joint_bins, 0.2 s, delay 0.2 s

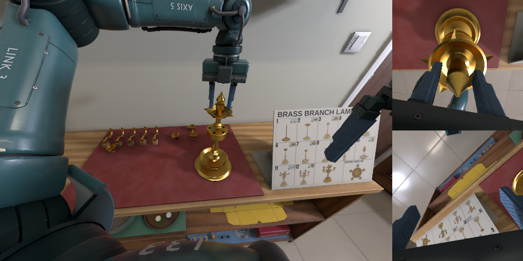R joints 139 43 -100 114 -48 97 -109, 319 -149 343, 0 0 -100, 0 100 0, 110. L joints 135 25 -120 86 -50 88 65, 470 131 308, 0 0 -100, 29 -96 0, 42. Torso joints 344. Base. Head 26 37. Camera 107 38 486, 72 35 -60, 44 -90 0

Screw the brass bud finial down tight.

128 128 128 128 128 128 128 255 133 124 119 127 135 124 158 5 128 128 128 128 128 128
